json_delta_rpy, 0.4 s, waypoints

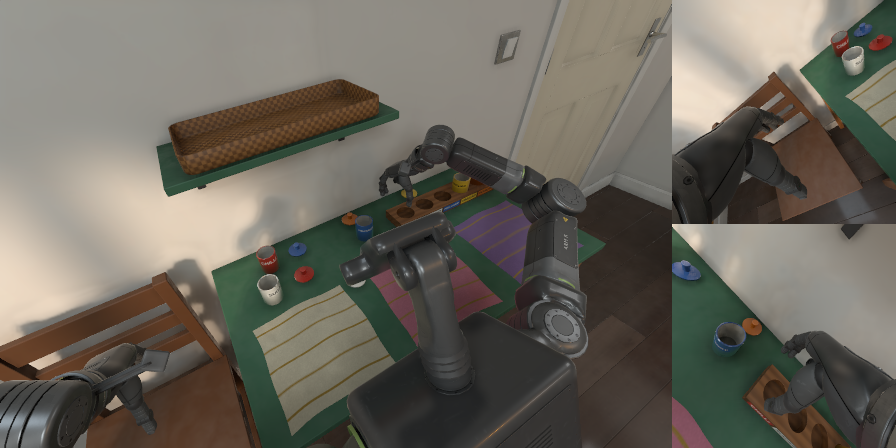R 626 -274 864, 0 0 -100, 97 24 0, 77, tips 15 0 125, 24 93 126, 6 93 125, -10 40 66, -22 39 59. L 384 412 923, 0 0 -100, -100 0 0, 96, tips 15 12 123, 21 -106 124, 4 -106 125, -13 -107 122, -28 -104 102. Base. Camera 46 190 1416, 69 -30 -66, -48 -87 -10

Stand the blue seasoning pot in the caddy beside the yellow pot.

{"right": {"position": {"x": 6.6, "y": 112.1, "z": -18.3}, "rotation": {"roll": 0.0, "pitch": 0.1, "yaw": 1.0}, "thumb": {"thumb_x": 0.0, "thumb_y": -0.1, "thumb_z": 0.0}, "index": {"index_x": -0.1, "index_y": -0.2, "index_z": -0.1}, "middle": {"middle_x": 0.0, "middle_y": -0.6, "middle_z": 0.0}, "ring": {"ring_x": 0.0, "ring_y": 0.0, "ring_z": 0.1}, "little": {"little_x": 0.3, "little_y": 0.2, "little_z": -0.6}}, "left": {"position": {"x": 0.2, "y": 0.6, "z": 0.0}}, "base": {"forward": 0.1, "left": 0.0, "turn_left": 0.0}}
